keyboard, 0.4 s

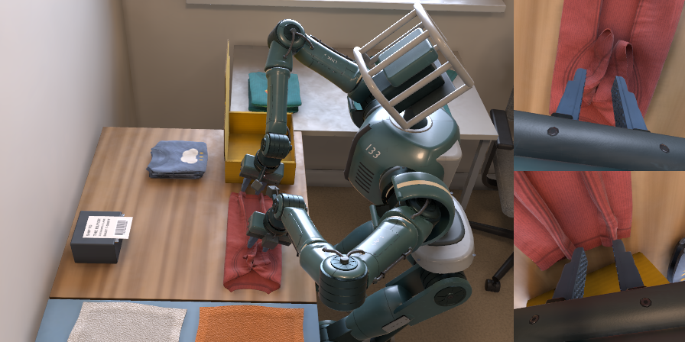R 19 1167 1260, -28 93 23, -96 -29 1, 31. L 39 1157 1038, -30 91 27, 95 32 -1, 30. Base. Camera 1220, 2 66 75, 100 -3 0

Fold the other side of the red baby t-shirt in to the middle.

R> d6 r17 k3 q1 l4 L> d3 r19 w1 k1 q1 l5
